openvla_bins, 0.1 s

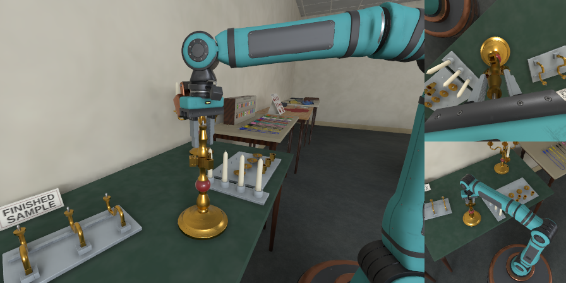R -27 -1 535, -1 96 28, -79 16 -59, 37. Base. Camera 411, 1 -96 -28

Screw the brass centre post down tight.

128 128 128 129 90 116 87 128 128 128
